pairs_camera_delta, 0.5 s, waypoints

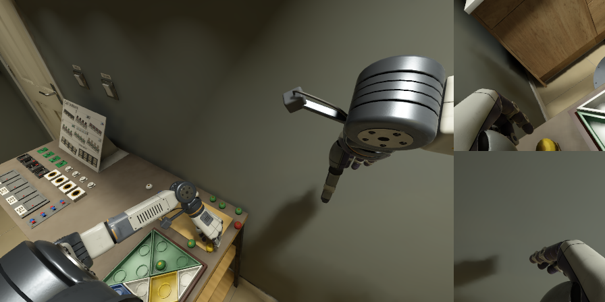R 211 51 392, 0 78 62, 59 -50 63, 96, tips 15 -12 123, 21 106 124, 4 106 125, -13 107 122, -28 104 102. L -62 326 710, 0 78 62, -86 -32 40, 20, tips 15 -23 124, 15 -72 125, 6 -43 74, -10 -40 66, -21 -39 59. Base. Camera 751, 0 -78 -62

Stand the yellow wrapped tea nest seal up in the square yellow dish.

R: position x=-1 y=+0 z=+0 | L: position x=+3 y=+24 z=+18 rotation rx=+0.2 ry=+0.1 rz=-0.2 grip=+5 thumb thumb_x=+0 thumb_y=+4 thumb_z=+0 index index_x=-1 index_y=-3 index_z=+0 middle middle_x=+0 middle_y=+0 middle_z=+0 ring ring_x=+0 ring_y=+0 ring_z=-1 little little_x=+0 little_y=+0 little_z=+0 | base forward=+0 left=+0 turn_left=+0.0
